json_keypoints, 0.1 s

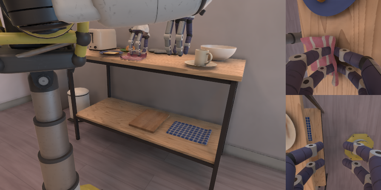R 631 -54 1020, 0 -1 -100, -85 -53 0, 56, tips 30 -41 235, 29 41 234, -29 41 235, -29 -41 234. L 651 461 930, -35 -23 -91, 77 48 -42, 0, tips 29 9 234, 29 -17 234, -29 -4 232, -29 21 233. Camera 6 -818 1140, 45 82 -36, 88 -48 3
{"right": {"points": [631.1, -53.8, 1139.6, 663.3, -34.4, 1019.5, 598.6, -74.4, 1019.8], "thumb": [29.7, -40.7, 234.6], "index": [29.5, 40.8, 234.3], "middle": [-29.5, 40.7, 234.7], "ring": [-29.5, -40.6, 234.4]}, "left": {"points": [693.7, 488.6, 1039.1, 658.9, 466.1, 926.1, 643.5, 456.5, 934.5], "thumb": [29.1, 8.5, 233.6], "index": [29.5, -16.7, 234.0], "middle": [-29.5, -4.3, 232.4], "ring": [-29.5, 20.8, 232.6]}}

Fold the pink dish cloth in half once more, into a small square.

{"right": {"points": [630.8, -53.7, 1139.8, 663.0, -34.3, 1019.7, 598.4, -74.3, 1020.0], "thumb": [29.7, -41.6, 234.4], "index": [29.5, 41.3, 234.8], "middle": [-29.5, 40.9, 234.9], "ring": [-29.5, -41.0, 234.4]}, "left": {"points": [695.1, 488.9, 1040.8, 660.4, 466.5, 927.6, 645.0, 456.9, 936.0], "thumb": [29.1, -0.4, 227.6], "index": [29.5, 3.3, 224.0], "middle": [-29.5, 8.2, 223.9], "ring": [-29.5, 3.3, 225.1]}}
